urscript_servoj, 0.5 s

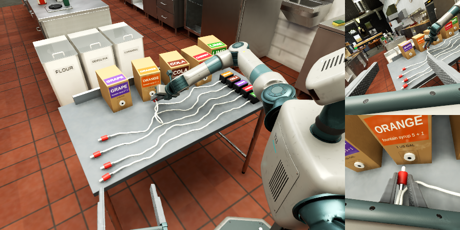R joints 67 83 -85 114 -148 63 121, 591 -629 66, 58 -42 -70, -80 -43 -41, 24. L joints 29 22 3 128 -91 75 -36, 547 103 311, 34 -94 -7, -91 -31 -28, 128. Torso joints 709. Base. Camera 391 415 881, 7 -74 -67, -100 -8 -2
servoj([1.1622, 1.4551, -1.4801, 1.9817, -2.5758, 1.0984, 2.1041]) # right
rq_move(207) # right
servoj([0.5038, 0.3857, 0.0466, 2.2305, -1.5907, 1.3072, -0.6253]) # left
rq_move(0) # left
set_torso([0.709])
set_base([0.000, 0.000, 0.0000])

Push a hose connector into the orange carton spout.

servoj([1.1423, 1.4609, -1.4830, 1.9350, -2.5793, 1.0557, 2.1033]) # right
rq_move(255) # right
set_base([0.000, 0.000, 0.0005])
